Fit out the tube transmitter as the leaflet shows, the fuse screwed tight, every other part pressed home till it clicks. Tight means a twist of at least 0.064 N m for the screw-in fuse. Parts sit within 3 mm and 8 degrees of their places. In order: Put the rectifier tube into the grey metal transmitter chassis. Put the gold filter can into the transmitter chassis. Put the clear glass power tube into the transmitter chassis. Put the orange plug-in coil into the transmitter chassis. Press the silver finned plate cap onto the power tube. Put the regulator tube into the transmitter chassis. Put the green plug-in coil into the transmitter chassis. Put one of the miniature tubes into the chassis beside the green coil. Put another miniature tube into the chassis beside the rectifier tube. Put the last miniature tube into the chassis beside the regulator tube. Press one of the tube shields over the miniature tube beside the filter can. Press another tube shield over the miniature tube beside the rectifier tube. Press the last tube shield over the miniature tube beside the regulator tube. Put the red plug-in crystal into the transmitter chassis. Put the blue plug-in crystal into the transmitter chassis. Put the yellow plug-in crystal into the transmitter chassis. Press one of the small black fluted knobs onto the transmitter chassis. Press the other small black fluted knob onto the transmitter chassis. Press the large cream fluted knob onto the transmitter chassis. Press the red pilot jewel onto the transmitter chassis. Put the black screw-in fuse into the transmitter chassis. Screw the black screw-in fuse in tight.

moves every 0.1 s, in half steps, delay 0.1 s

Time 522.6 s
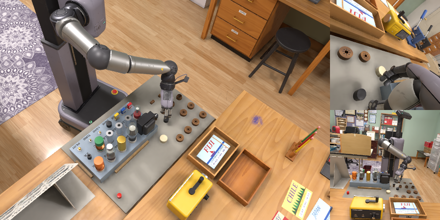C555 R520751419499600501499501400039t512514604i520565605m506566606r492534556e450678427

R502538502
hold
hold
hold
hold
hold
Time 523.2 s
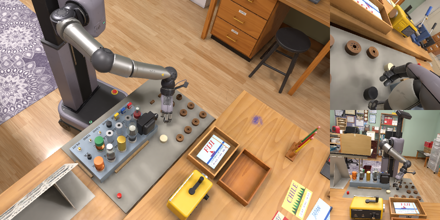C555 R521758419500600501499501400039t512514604i520565605m506566606r492534556e453683428

hold
hold
R498498500
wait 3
R498512502t500501500i500499500m500499500
R498528502t500506499i499497499m500497499r500500499
R498536502t500503500i500496500m500496500r500499500
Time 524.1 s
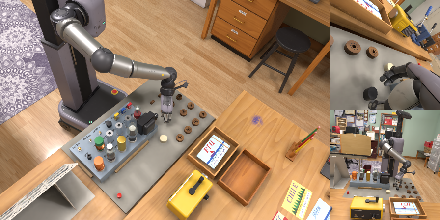C555 R521758419500600501499501400039t512514604i520565605m506565606r492534556e453683428

R500532502t500503500i500498500m500498500
R500522502t501506499i500497500m500497499r500500498
R500514502t500504500i500495500m500495500r500501500
hold
Rt500502501i500496501m500496501r500500501
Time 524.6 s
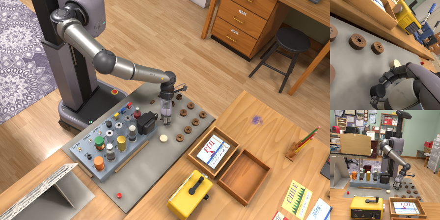C555 R521764419500600501499501400026t513521604i520560605m505560605r492534554e454686429

R500500502t500503500i500496500m500495500
R500500502t500503500i500495500m500495500
Rt500499500i500493500
R498498502t500504499i499498499m500499499
R498492502t501509498i499497499m500498499r500500498
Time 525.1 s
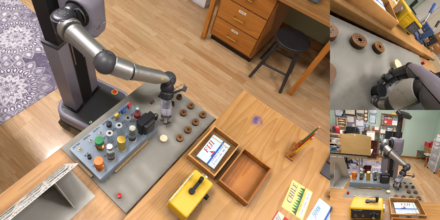C555 R521765419500600501499501400020t513522605i520554606m506554606r492534555e455687429

R498484502i499499499
R500470502t501507498i500497499r500500497
R500458502t500506499m500497499
R500454502t500505499r500500498
R498460502i499496499r500500498
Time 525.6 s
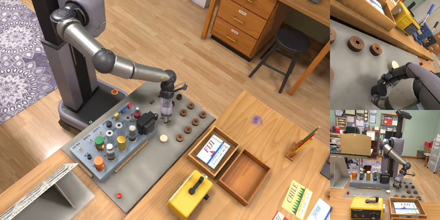C555 R521761419500600501499501400019t513524604i520555606m506555606r492534552e454684429

R498472502e496490496
Re496498496
R500494502r500501499
hold
hold
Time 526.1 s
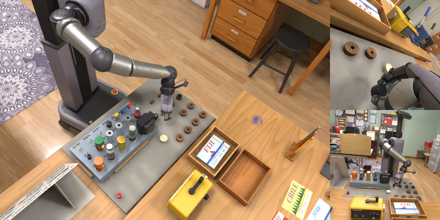C555 R521756419500600501499501400019t513523604i520555605m506555605r492535550e453682428

hold
R498472502
R494442500
R480404493498502500500e465450482
R459380488e445442470
R431376475498500500500e416440458
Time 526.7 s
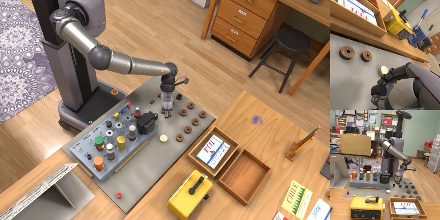C555 R520749419500600500499500400019t513523604i520555605m506555605r492535550e451678427

R406386466t501507499r500500499e392446451
R382410457498500500500t501508498i499496499m499496498r500501499e372464448
R366432452i499495499r500501498
R356456448t501508498
R351474447m500496499
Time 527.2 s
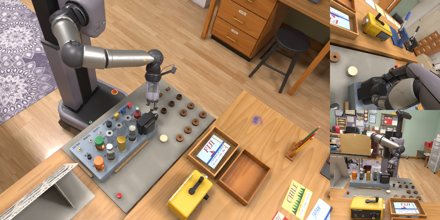C555 R501727411501600499498499400018t513524604i520555605m505554605r492536549e428668417

R349490445498500502500r500500499
R349504445
R351522447498500500500
R358540448
R374568456
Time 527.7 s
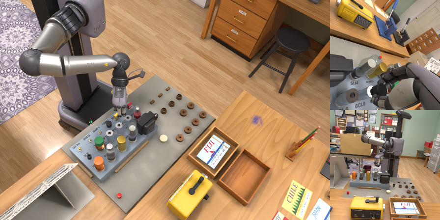C555 R469724399501600498499498400018t513524604i520555606m505554605r492536547e394678413

R396590463
R429598477498500502500
R459592488e459528524
R482568497t500507499m500497499e484508511
R494542498t500505499i500496499m500498499r500500501e496498502
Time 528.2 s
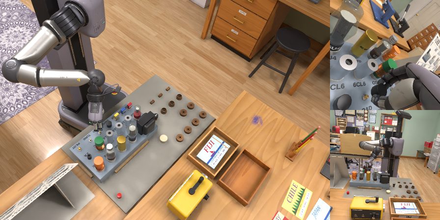C555 R449742391501600497499497400018t513524604i520555606m505554605r492536547e373697420

R500518500
hold
R502500502r500500501
hold
hold
hold
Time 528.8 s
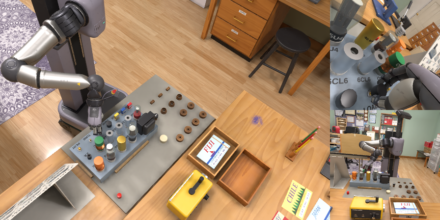C555 R448747391501600497499497400019t513523604i520554606m505554605r492536549e372696420

hold
R502500502
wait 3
R502500500498500496500
R500502500498500492500
R500506500
R500508500
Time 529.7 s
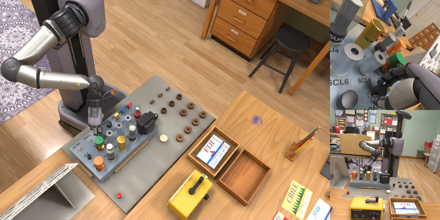C555 R448748391503600496499496400019t513523604i520554606m505554605r492536549e371697421

R500512502
R500512502
R500508502
hold
hold
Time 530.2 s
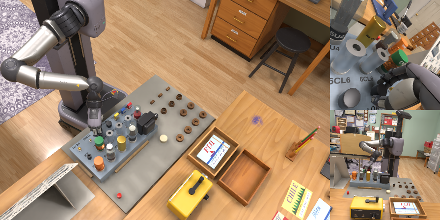C555 R448750391504600496499496400019t513523604i520554606m505554605r492536549e371697421

hold
R502504502t500510497i499494498m501496499
R502508502t500509498i499495499m500497499
R502508500t500503500i500499500m500499500
R500506500t501499500i500501500m499501500
Rt501497500i500502500m500502500
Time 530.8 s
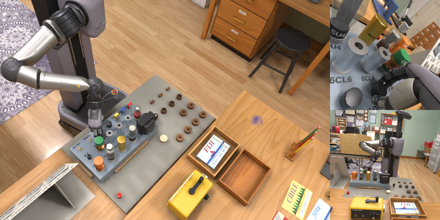C555 R448751391504600496499496400020t512523605i520555606m505555605r492536549e371697421

R500498502t501496500i500504500m500504500
R502488500504502504500t500495500i500505500m500505500
R504476502508500508500i500505500m500505500r500499503
R504470504508500508500r500498505
R502470510r500498505
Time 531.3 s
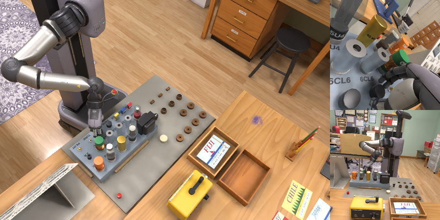C555 R448749391502600499498499400030t512518605i520561606m505561605r492535550e372696421

R501480526r500499504
R502492538500500502500
R502504534
R501514520
R500522508
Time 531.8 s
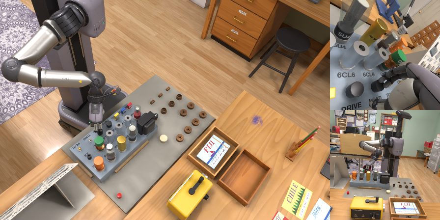C555 R448747396500600500498500400032t512517605i520562606m505562605r492534555e373696420

R500524504
R500526504i499500500m501500500
R500522502
R500508502m501501501
R500494498
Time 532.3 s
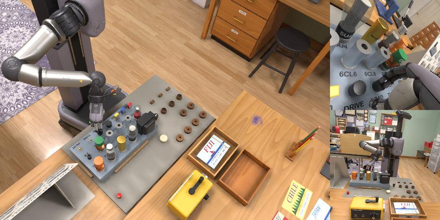C555 R449748396501600498498498400032t512517605i520562605m505561604r492534555e373695420

R499490482
R498492466
R499500468
R499512480t500501500i500499500m500499500
R502522492t501506499i500497499m500497499
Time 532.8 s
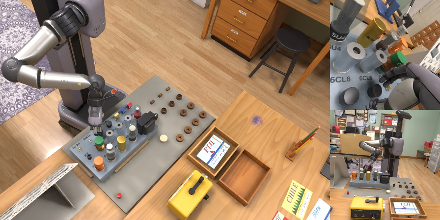C555 R448747392500600500498500400032t512517605i519562606m506562606r492534555e373696420

R502526498t500504500i501496500m500496500
R500522500t500504500i501495500m500495500
R500514500t500503500m500495500
Rt500504500i500495500m500495500
R502502502t500504500i500495500m500495500
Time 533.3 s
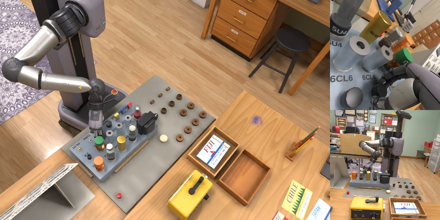C555 R448752391500600500498500400022t513522604i520556605m506556605r492534555e374695420

R502502502t500499500i500495500m499500500
Rt500505499i499498499m499497499
Rt501512496i498495498m500494497r500500498
R500498502t502518494i498493497m500491496
R500494502t501511497i499495499m500495498r500500497
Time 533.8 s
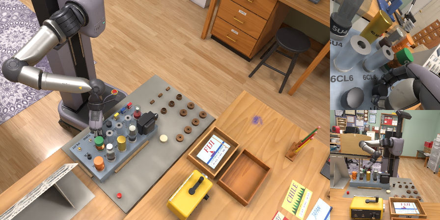C555 R448752391500600500498500400018t513524604i520554605m505554605r492534554e374695419

R500488502
Rr500500498
Rt501512497i499494498m500494498r500500498
Rt501514496i499493497m500493497r500500498
Rt502516495i499492497m500492497r500500498
Rr500501498
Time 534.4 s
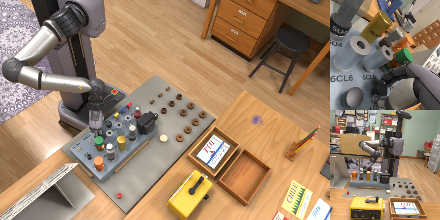C555 R448752391500600500498500400017t513524604i520553605m505554605r492534550e373696420

Rr500501498
R502494502t501508498i499496499m500496498r500500499
R502500502t499500500i499500500m500501500r500499501
R500502502t500499500i500502500m500502500
R500502502t500498500i500503500m500503500
Rt500497500i500504500m500503500
R500498502t500495500i500506500m500506500r500500502
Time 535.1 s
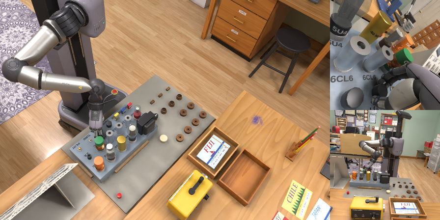C555 R448752391500600500498500400022t512522604i520555605m505556605r492534549e374695420

R500482502t500493500i500507500m500507500r500500503
R502456502t500488500i500512500m500512500r500500504
R506424502500502500500r500500504
R516388501500504500500
R536368502500504500500
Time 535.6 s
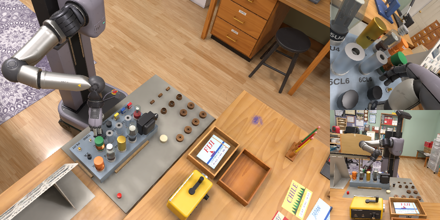C555 R449746391500600500498500400045t512510605i520568605m505569606r492533554e373696420

R560362505500506500500
R590378506500506502500
R616400507500508502500
R638430508500508500500
R653458509500508500500
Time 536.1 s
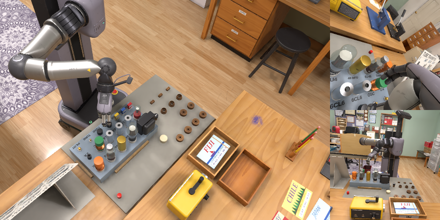C555 R465719391499600500493500400050t512508604i520570605m505571605r492533555e394677413

R659486509500508498500
R659508509498508498500e665452523
R653536509498508498500e660484531
R644562508498506498500e652512537
R624592508500506500500e638538540
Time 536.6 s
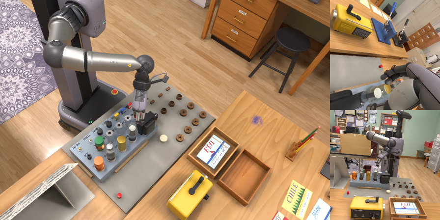C555 R497719392499600500487500401050t512508604i520570605m505571605r492533555e428667417

R602616505500506498500e618558539
R576636505500506498500e596572536
R552646502498506498500e574578533
R530638501e555578526
R514616501498504498500
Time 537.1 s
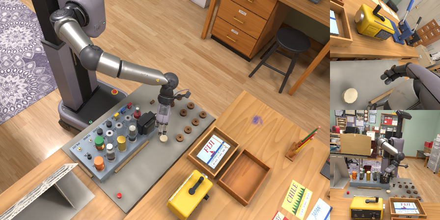C555 R516741393499600501483501402050t512508604i520570605m505571605r492533555e446678424

R504580502
R500544502
hold
R498502500
hold
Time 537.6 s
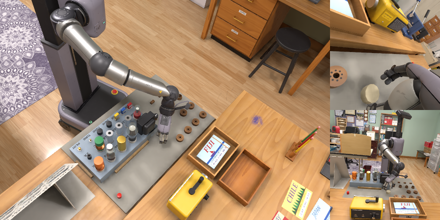C555 R518758393500600500481500402050t512508604i520570605m505571605r492533555e452687427

hold
hold
hold
R496496502
hold
hold
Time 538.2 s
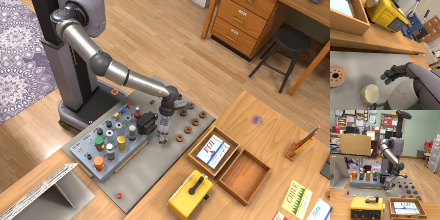C555 R518758393500600500481500402050t512508604i520570605m505571605r492533555e451687427

hold
hold
R502514504t501504500i499498500m500498500
R502528504t501508500i499496500m500496499r500501498
R502536504t500502500i500499500m500499500r500500501
R502532502t500505500i500497500m500497500r500501500
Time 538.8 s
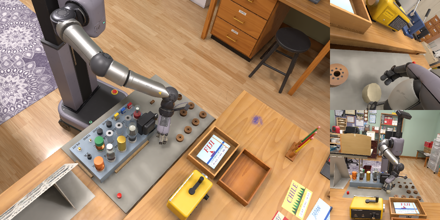C555 R518761393500600500481500402043t513512605i520568605m505568605r492534554e452688427

R500522504t500502500i500497500m500497500r500500501
R498514502t500504500i500495500m500495500
R500506502t500504500i500495500m500495500
R500502502t500504500i500495500m500495500
Rt500504500i500495500m500495500
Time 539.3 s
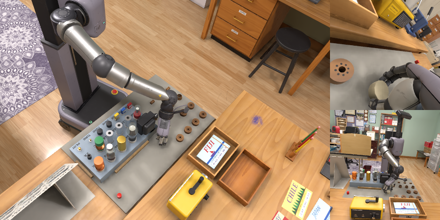C555 R518765393500600500481500402034t513516605i520562605m505563605r492534555e453690428

Rt500499500i500495500m500499500
Rt500504499i500499499m500499499
Rt500509498i500498499m500498499r500500498
R500492502t501510498m500497499
R500482502t501506499r500500498
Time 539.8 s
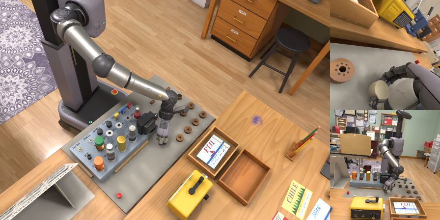C555 R518765393500600500481500402030t513518604i520561605m505561605r492534554e453691428

R498468502i499496499m500496499r500500498
R498456502t500506499r500500498
R498454502i499496500r500500498
R500460502r500500498
R500474504r500500498
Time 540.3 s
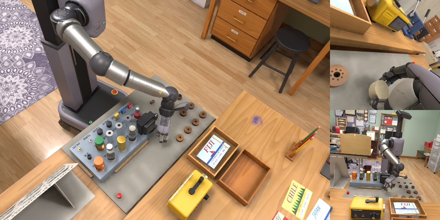C555 R518758393500600500481500402029t513519604i520561605m505561605r492534551e452687427

Rt501507499r500500498
Rr500501498
hold
Rr500501499
Rt501508499i500496499m500496499r500501499
R498484502
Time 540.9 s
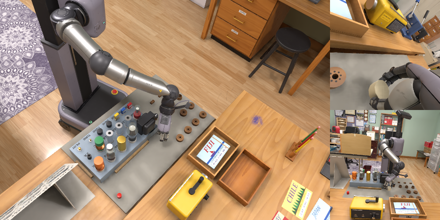C555 R518756393500600500481500402029t513519604i520560605m505561605r492535548e451685427

R498462502r500501499e488486493
R494430500500498500500i499495499e479468487
R486396499498496500500e469448481
R472372499t500509498e451434476
R456362496498494500500e435430471
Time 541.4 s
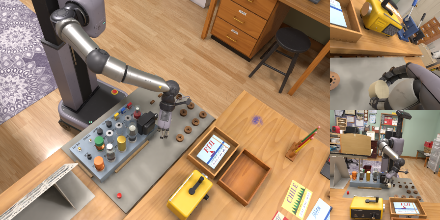C555 R517747393500600500482500402029t513519604i520560605m505561605r492536547e449680425

R436366493e412438466
R413378490498494500500e396444465
R393398487498494500500e380458463
R377418483498492500500e364478464
R365442482500494500500
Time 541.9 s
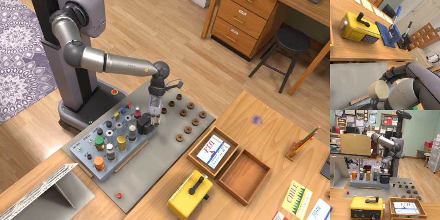C555 R503720391501600498486499401029t513519604i520560605m505561605r492536547e430668418

R355462480500494500500
R351482481500494500500
R351498481498492500500
R353514481498492500500
R355532480498494500500
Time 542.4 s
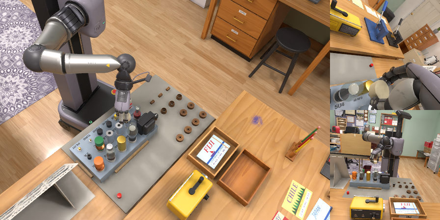C555 R470713386502600497492498400029t513519604i520560605m505561605r492536547e392677413

R365556482500494500500
R379580483500494500500e386624553
R401602488498494500500e407606560
R424620491
R450620494498496502500
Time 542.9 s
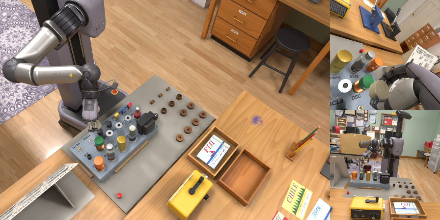C555 R446725382503600497496497400029t513519604i520560605m505561605r492536547e372698421

R472608497t502508499
R488582501
R496554502
R500528502
R500512502
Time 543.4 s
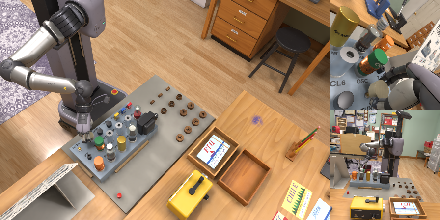C555 R439746381502600496498496400029t514519604i520560605m505561605r492536547e365704427

hold
hold
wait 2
Rt500508498
R502498500
R504500500
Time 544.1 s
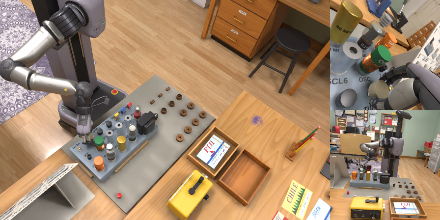C555 R439747381502600496498496400029t513519604i520560605m505561605r492536547e365704427

hold
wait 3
R500500502
R500502502
R500504504
R500506502
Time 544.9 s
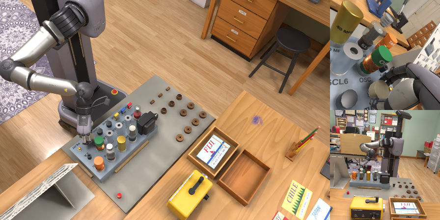C555 R439748381502600496498496400029t513519604i520560605m505561605r492536547e365704427

R500510502
R500512502
R502508502
R502504502
hold
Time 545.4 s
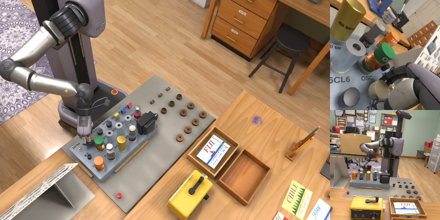C555 R439750381502600496498496400029t513519604i520560605m505561605r492536547e365704427

hold
hold
R502502502t500513497i499493498m500494498
R502506502t500511498i499494499m500495499
R500508502t500504500i500498500m500498500
R500506500t501499500i500501500m500501500
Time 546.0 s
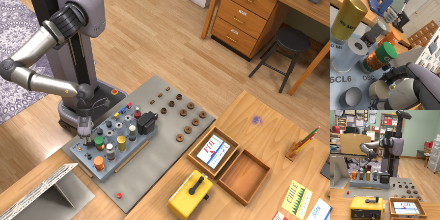C555 R440751381502600496498496400029t512519604i520560605m505561605r492536547e365704427

Rt501497500i500502500m500502500
R502496500t501496500i500504500m500504500
R502486500504500504500t500496500i500505500m500505500
R504476500508500506500t500496500r500499504
R504470504
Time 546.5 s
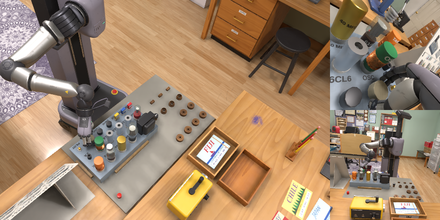C555 R440750381501600498498498400040t513514604i520566605m505566605r492536548e366703426

R503470512i500501500r500499504
R501480530t500499500r500499504
R502492546r500499504
R502506542
R501514526r500499502
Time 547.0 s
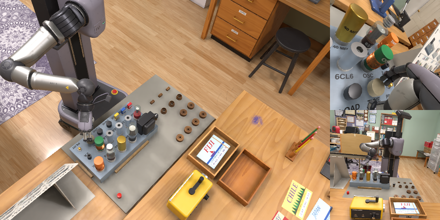C555 R440746386500600500498500400042t513512604i520567605m505567605r492534554e366703426

R500522510
R500522502
R500524502
R500522502
R500506502m501501501
